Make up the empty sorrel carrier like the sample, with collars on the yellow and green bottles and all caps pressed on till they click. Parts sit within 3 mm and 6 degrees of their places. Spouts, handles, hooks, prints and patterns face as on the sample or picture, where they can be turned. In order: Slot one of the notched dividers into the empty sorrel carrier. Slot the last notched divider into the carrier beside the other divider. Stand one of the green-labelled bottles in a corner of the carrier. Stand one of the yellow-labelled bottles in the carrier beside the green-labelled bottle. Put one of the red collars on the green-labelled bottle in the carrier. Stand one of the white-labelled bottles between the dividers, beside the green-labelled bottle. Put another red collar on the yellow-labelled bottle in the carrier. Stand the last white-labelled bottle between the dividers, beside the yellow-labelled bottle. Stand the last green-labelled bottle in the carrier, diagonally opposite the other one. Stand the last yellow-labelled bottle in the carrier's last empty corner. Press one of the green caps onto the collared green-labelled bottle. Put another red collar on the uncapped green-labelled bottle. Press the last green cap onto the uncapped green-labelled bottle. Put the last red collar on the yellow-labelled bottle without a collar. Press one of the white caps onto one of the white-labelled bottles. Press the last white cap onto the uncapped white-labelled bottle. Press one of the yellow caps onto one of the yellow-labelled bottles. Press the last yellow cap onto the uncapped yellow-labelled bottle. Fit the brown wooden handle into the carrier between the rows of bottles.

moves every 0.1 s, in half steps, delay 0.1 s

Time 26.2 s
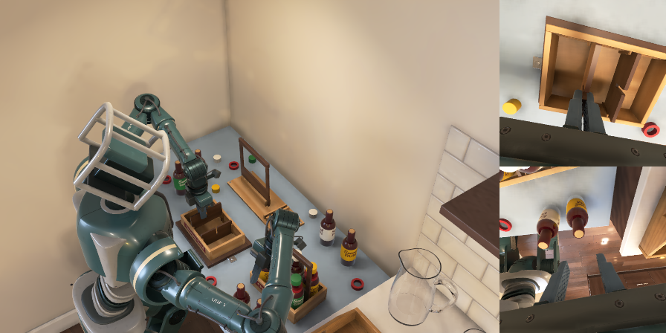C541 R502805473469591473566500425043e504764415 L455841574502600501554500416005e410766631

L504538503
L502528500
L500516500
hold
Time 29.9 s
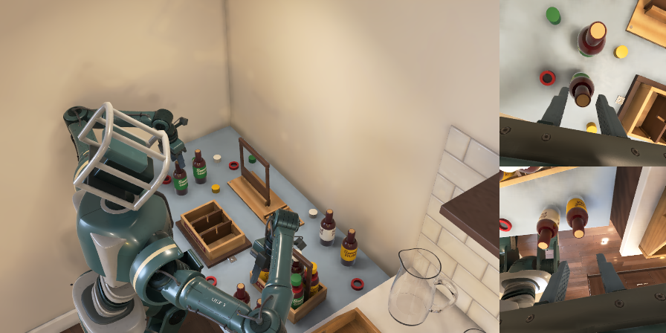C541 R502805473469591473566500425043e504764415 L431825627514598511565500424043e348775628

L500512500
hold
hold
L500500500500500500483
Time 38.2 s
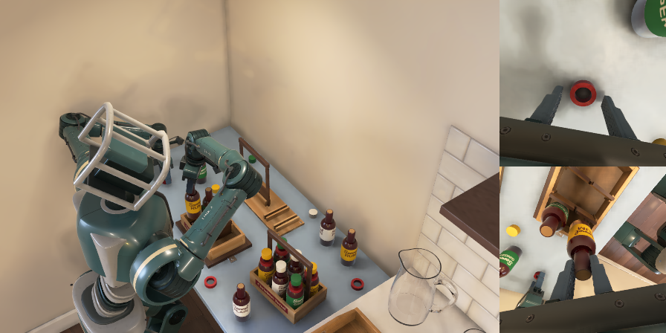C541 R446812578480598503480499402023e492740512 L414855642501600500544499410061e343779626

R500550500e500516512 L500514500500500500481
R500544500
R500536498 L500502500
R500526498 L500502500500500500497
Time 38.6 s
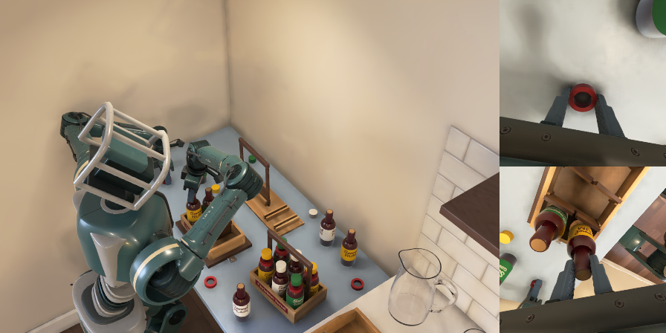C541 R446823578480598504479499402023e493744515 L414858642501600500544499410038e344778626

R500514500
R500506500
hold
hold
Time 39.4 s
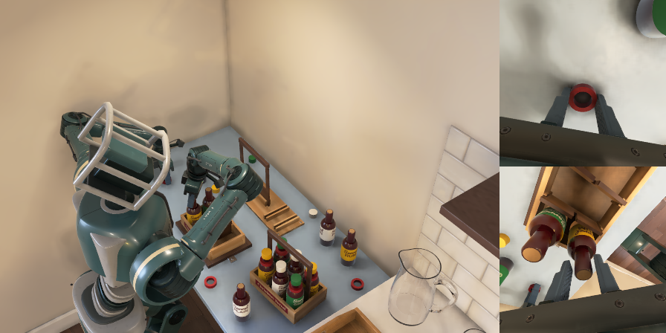C541 R446827578480598504479500402036e493746516 L414858642501600500544499410038e344778626

R500482500
R502464500 L500498500
R506450499500498500500 L503482496
R517448497498496498500 L510460491
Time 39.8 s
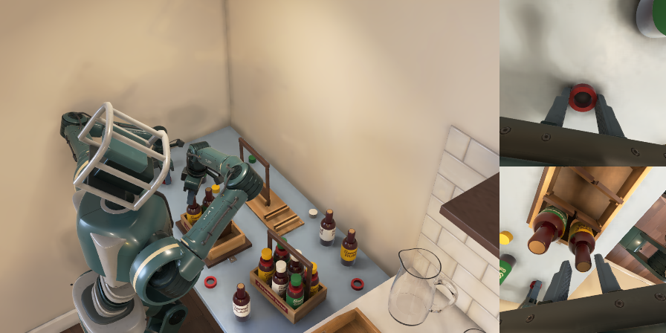C541 R447820578480598504480499402036e493743514 L414857642501600500544499410038e344778626

R546460492499492494500 L527442472
R575476488499486492503 L543434450
R596490486499484492500e528496466 L555434438
R602498483497484491500e530504468 L560438433
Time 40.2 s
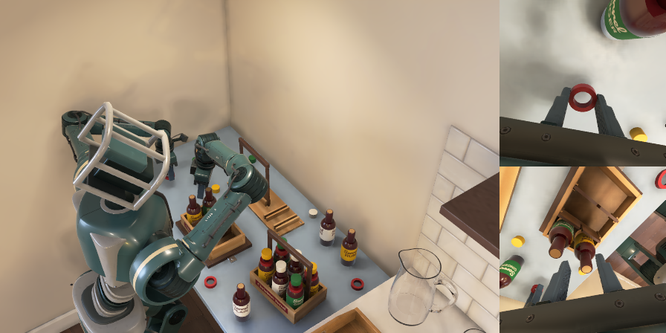C541 R461814576485599501489500401039e497741508 L422843633501600500544500410038e347777628

R604502483498484489500e530508468 L563442429
R604504485500484490500e529510470 L563442427
R604504485500482490500e525508470 L563442429
R604502483500482490503 L561442429e580456518
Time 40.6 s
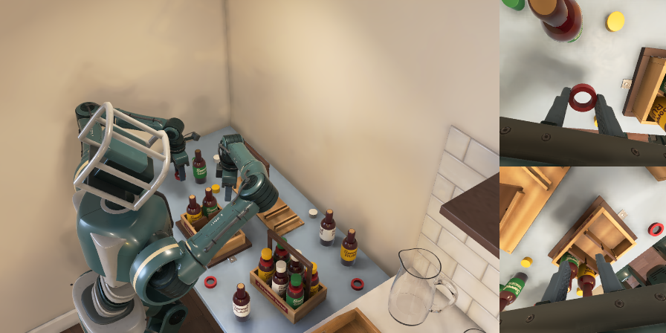C541 R484815572492600499501499400039e504743501 L435830617501600500544500410038e362771633

R604502483500484488500 L561444429
R604502485502484488500 L563442429
R602502485502484490500 L563444429
R602502485502482490500 L563446429
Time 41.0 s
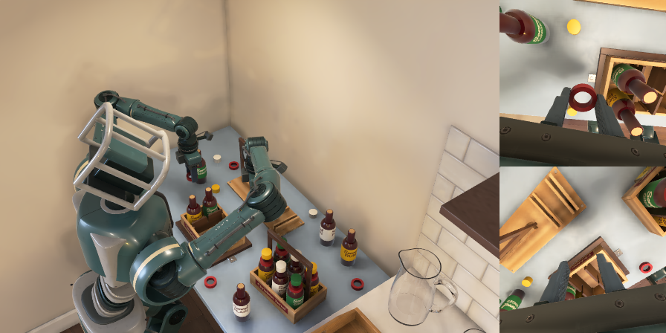C541 R506815569499600499514499401042e509746495 L448818601500600500544500410038e381761635

R604502485502482490500 L560456431e587456486
R604502485502484490500 L555470438e580462481
R604504485502484490500 L540496458
R604502487504484488500 L522516475
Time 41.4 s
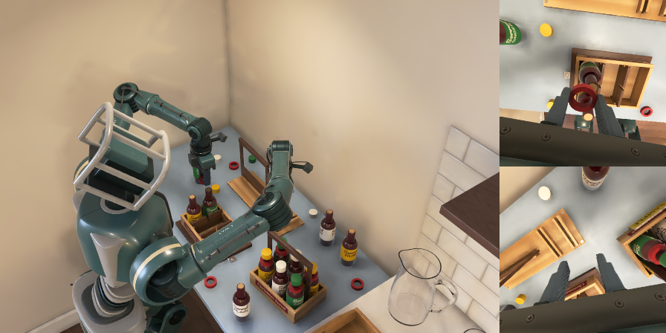C541 R526815565505600500525499403042e511749492 L459811589500600500544500410038e395754632

R602502487504482488500 L508516491
R602502487504482490500
R600502486504484490500 L500502500
R593500487504486490500
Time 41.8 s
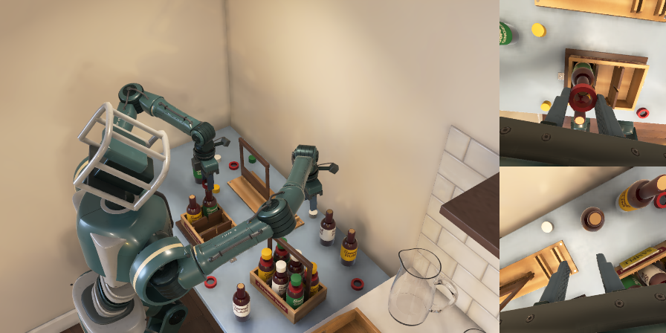C541 R548816562512599504537499407042e514754490 L460814587500600500544499410038e399754631

R573500490503488492500
R550500494
R525502498500498498500
hold
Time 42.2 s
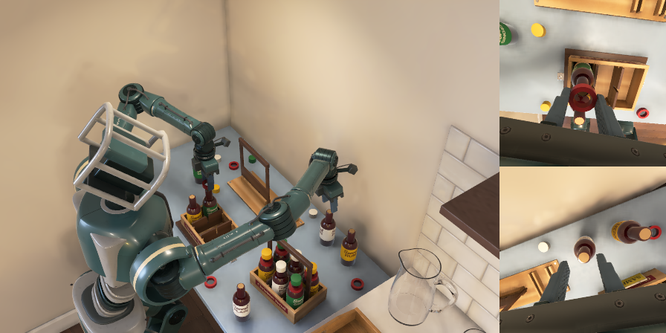C541 R562816560515599507543499410042e515759492 L461814587500600499544499410038e399754631

hold
hold
R500516500 L500510500
R500534500 L498520500
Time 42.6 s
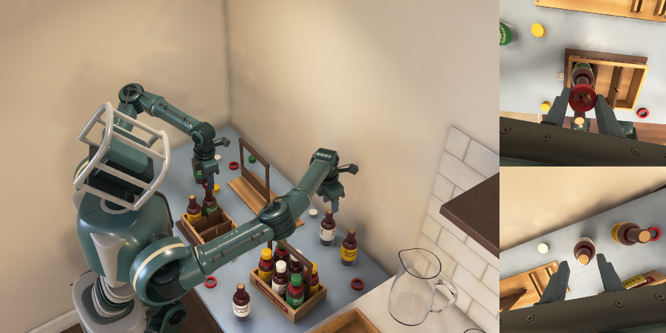C541 R562816560516599507543499410042e514759493 L461814587501600499543499410038e399754631

R500552502500498500500 L500522500
R500556500500498498491e504516499 L500520500
R500546500 L500522500
R500526500500500500478 L500528500
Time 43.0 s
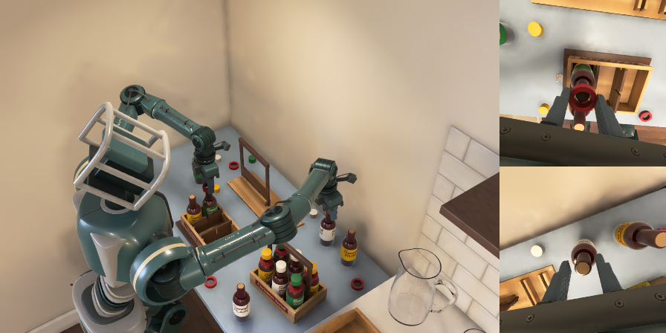C541 R562827560516598507544499410034e515763493 L460819587500600499544499410038e400756632

R500512500 L500534500
L500536500
L500534500
L500528500
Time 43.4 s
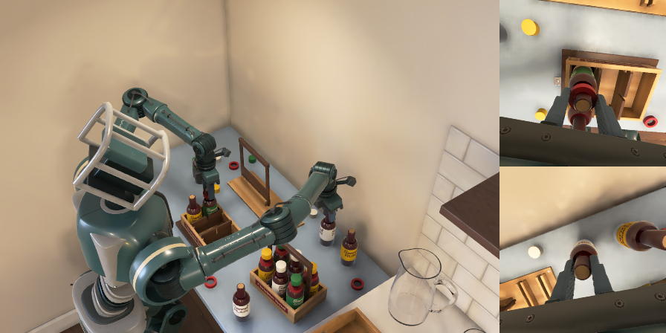C541 R562829560516598507544499410024e516764493 L461827587500600499544499410038e401760632

R500504500500500500490 L500518500
L500510500
hold
hold
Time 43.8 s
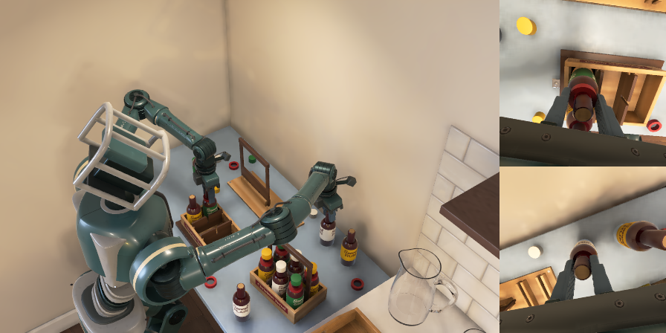C541 R562829560516598507544499410024e516764493 L460830587501600499544499410038e401761633

L502500500500500500515
L500500500
hold
hold
R500500502
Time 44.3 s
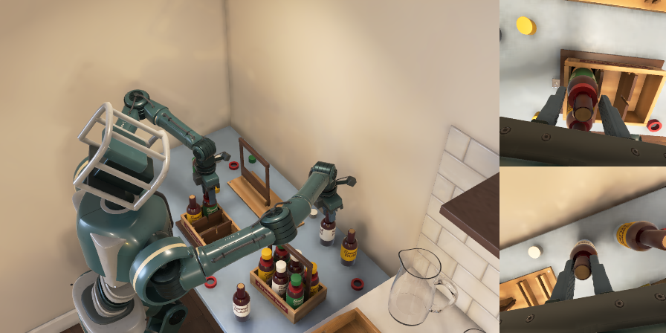C541 R562829560516598507544499410024e516764493 L460830587501600499544499410053e401762633

R496484501500502500500
R486464502500506500500 L500498500
R456450507500514498500 L500480500
R425448510500520500500 L500460500e494478497
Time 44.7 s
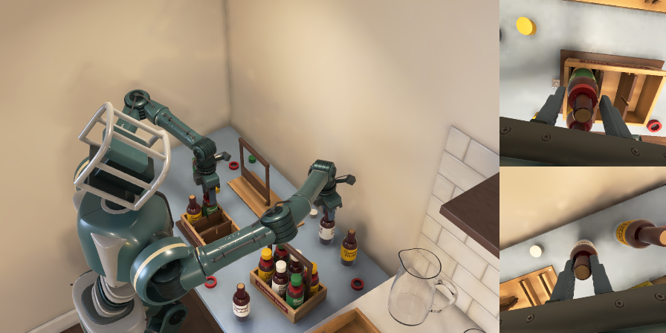C541 R560825561517598506541499409024e515759491 L460829587500600499544499410053e401761633

R405458512500524500500 L500444502e491470494
R398466513500526500500 L499436508e487472496
R394472515500526500500 L497446530e473484502
R392472514500526500500 L496462558500500500503e463496506
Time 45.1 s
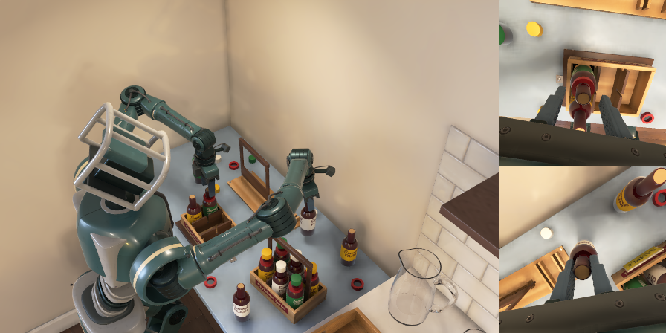C541 R542818563518598503526499404024e513751490 L460818588501600499544499410053e399756632

R392474514500526500500 L494482584e452510510
R394472515500526500500 L494492598e452516510
R394472515500526502500 L495498605e458516507
R392472514500526502500 L497500605
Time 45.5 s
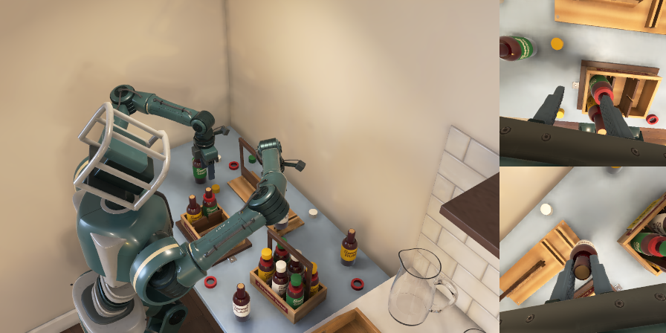C541 R519812566519598500507499400024e508742493 L460813604501600499544499410056e390757634

R392474514500526500500 L507500605
R394472515500526500500 L517500604502500500503
R394474515500526500500e452466534 L530500600
R394476515502526500500e447468536 L539500596
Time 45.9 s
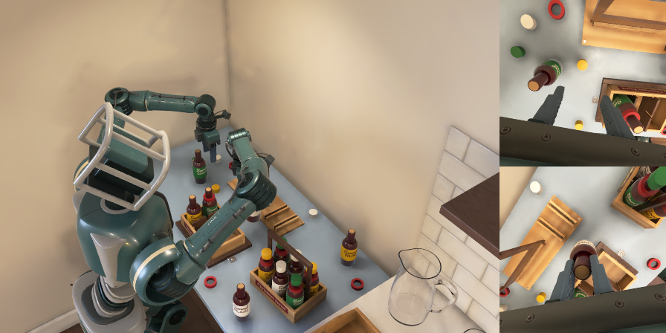C541 R494806570518598496485499401024e497734502 L462813630501600499544499410059e387761635

R398486513502526500500e449478536 L548500591
R409498511500522500500e453488537 L554504588
R438516508500516500500 L553514580
R467526505500510500500 L547526569502500500503
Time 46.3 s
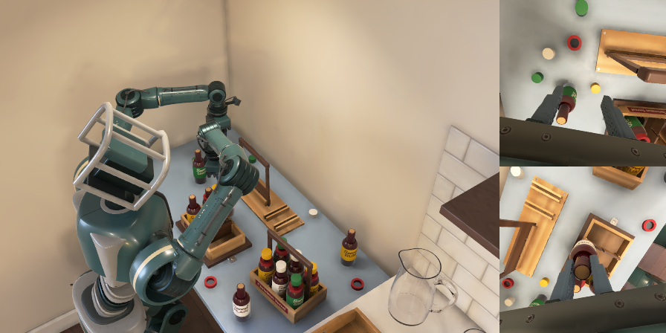C541 R473804573518598493468499405024e487731509 L472813649500600499544499410059e400762633

R488520502 L540546553
R498506500500502500500 L530564538
L519582521e529536495
R500498500 L511594510e517536497
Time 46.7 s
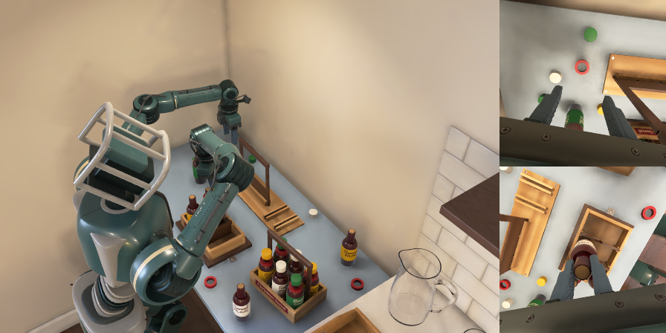C541 R470808573517598493465499406024e487732510 L479825660500600499544499410062e411768631

L504600503e510542500
L502596500e508546499
L500576500e506532499
L500550498e505520497
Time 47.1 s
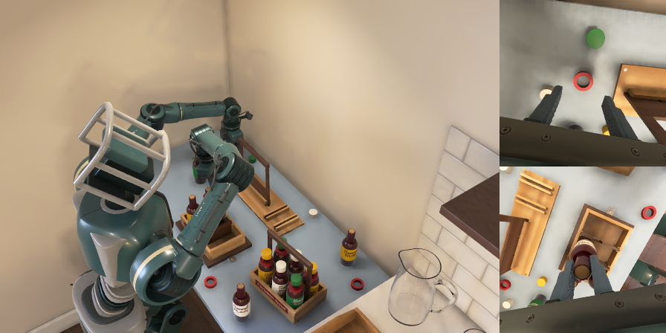C541 R470808573517598493465500406024e487732510 L480843661500600499544499410062e413775630

L500524498
hold
hold
hold
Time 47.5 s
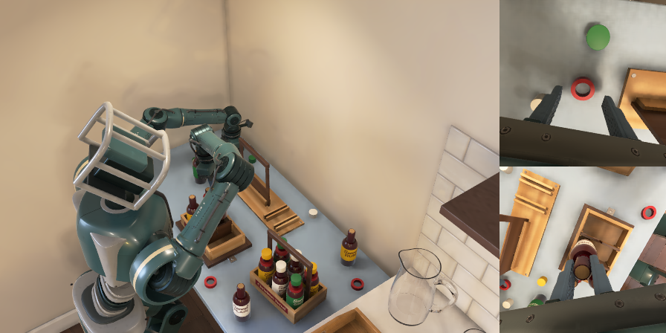C541 R470808573517598493465500406024e487731510 L480850660500600499544499410062e413778630

hold
L500500500
R500502500 L500510500
R500512500 L500524500
R498526500500498500500 L500532500
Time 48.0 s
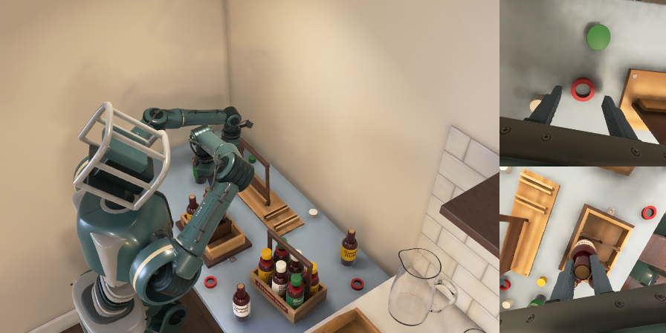C541 R470809573517598493465500406024e487732511 L480853660500600499544499410062e414780630

R498538502 L500526500
R500546500 L502518500500500498488
R500550500 L502516500
R500548500 L500512500500500500476
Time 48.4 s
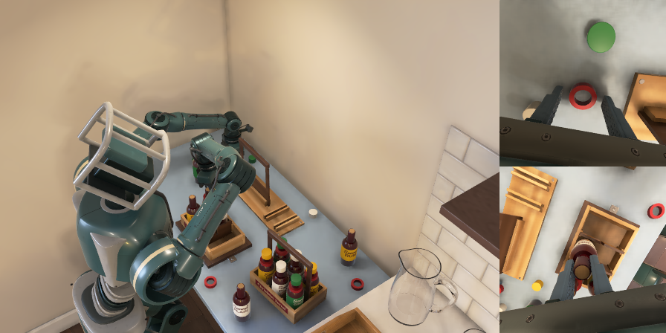C541 R470819573518598493466500406024e488736513 L480858661501600499544499410051e414782629

R498540500
R500530500
R500520500 L500500498500500500493
R500510500
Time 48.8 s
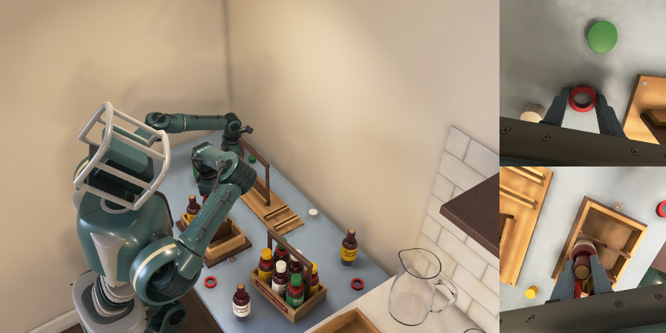C541 R470826573517598493466499406024e489739515 L480858661501600499544499410040e415783629

R500504500
hold
hold
R500500500500500500512 L500482500
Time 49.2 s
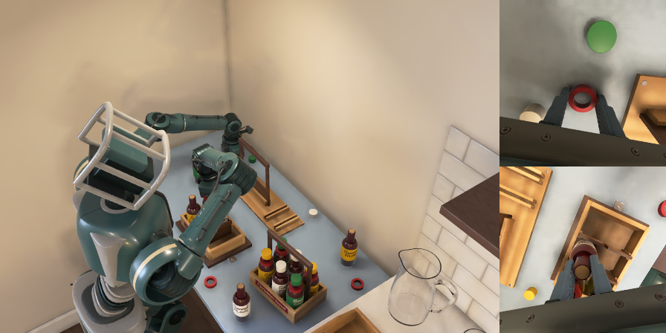C541 R470827573517598493466500406024e489740516 L480858660501600499544499410040e415783629

L500460500
L500434502
R500496500 L500416500
R500480500e493486495 L500402500e487450504
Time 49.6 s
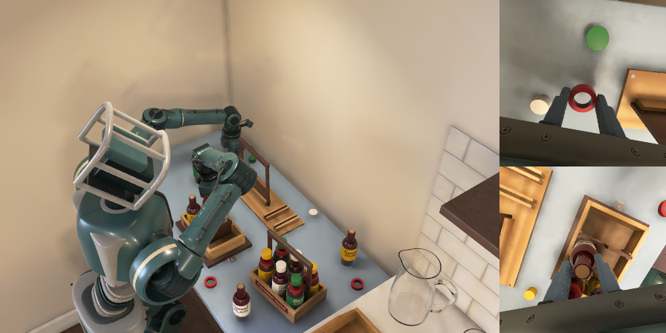C541 R470827573517598493466499406036e489740516 L480848661501600499544499410040e413779630

R500460498 L497400495e488446502
R501448492502498502500 L490408488
R503446480501494506503 L483422479
R511460449502488512500 L473438465
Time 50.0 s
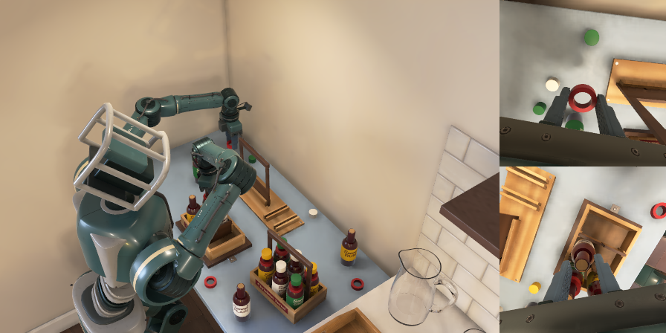C541 R470817572516599494468500405038e490735511 L478825658501600500544499410040e408767632

R518480420505484517500 L463452453
R523494402505482519500e568488396 L454466437
R522500396505482519503 L448480426
R520502394503482521500 L440492421
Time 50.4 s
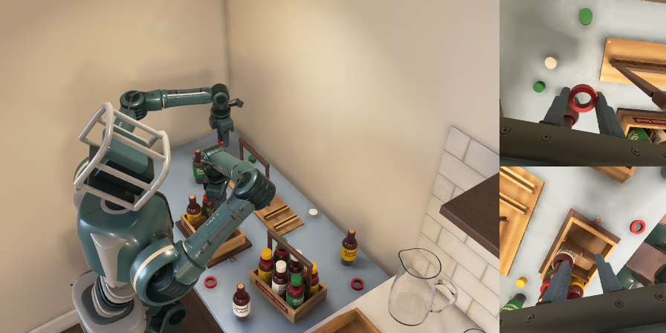C541 R474814552503600500480500402042e503732489 L469817645501600500544500410040e394762634

R522504392501482520500 L441496419e434498505
R524504393501480520500 L445496416e445494501
R522504392500480522500 L450496410
R522504392498482522500e522544370 L457496406
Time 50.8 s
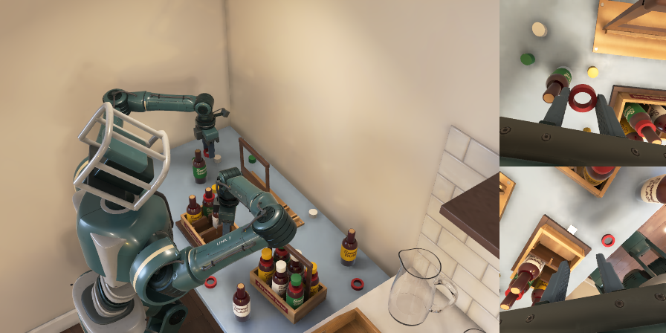C541 R479815529487599501495500400042e513740461 L456816628501600501544500410040e381762635

R522502392498482522503e507546373 L466496403
R524502393499480520500e495552375 L474496400
R525502391496480522500e484558380 L483496398
R524502393494482521500e474558390 L489496397
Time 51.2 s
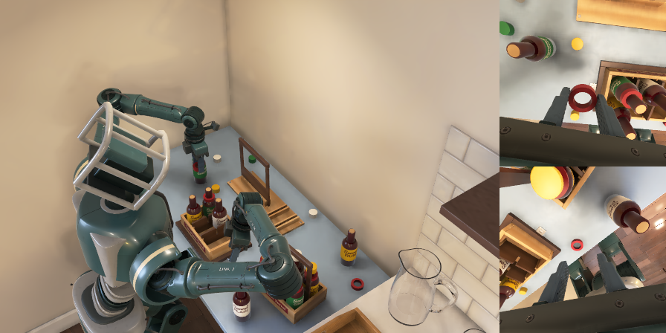C541 R483815505471596498509500400045e512751434 L450815606501600501544500410040e380760635

R521502398495482519500e468554403 L491496399
R518500418496486513500e469542430 L490496401
R514500443496492510500 L491496407
R509500471 L494496428
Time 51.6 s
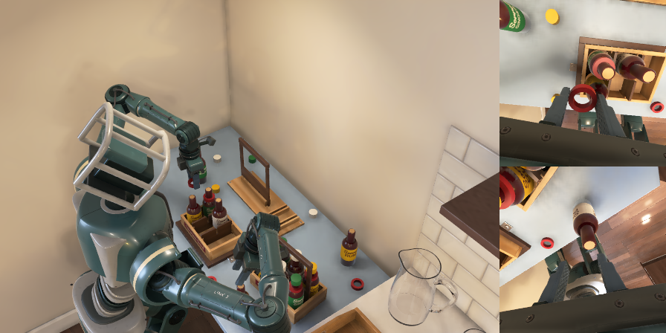C541 R486815488461592493518500402045e506761417 L448815585501600501544500410040e390755633

R506500491498498502500 L496498453
L498500475
L499500492
R500500500
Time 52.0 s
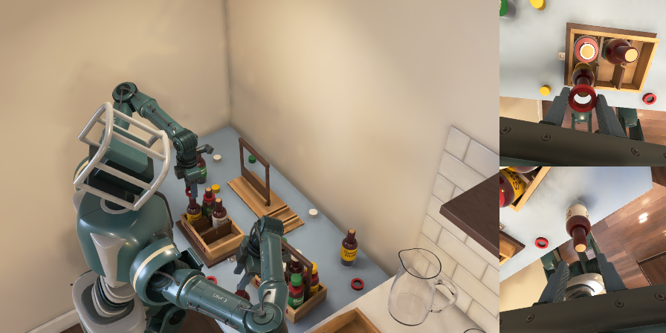C541 R487815487460591492519500402045e505762416 L447814578500600500544500410040e394754632

hold
R500502500 L500502502
R500516500 L500510500
R500534500 L500518500
R500550500 L500522500
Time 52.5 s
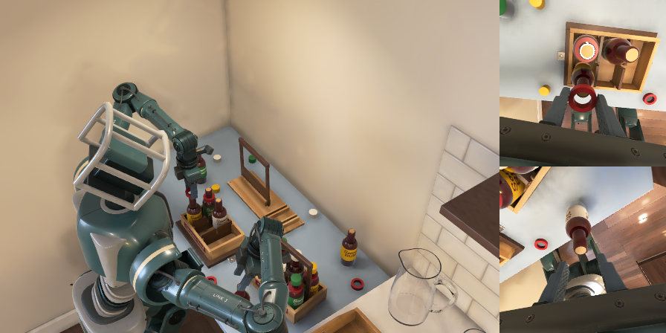C541 R487818487460591492519500402045e505762416 L447816578501600500544500410040e394754632

R500556500500500500488 L500520500
R500546500 L500522500
R500530500500500498472 L500526500
R500514500 L500534500
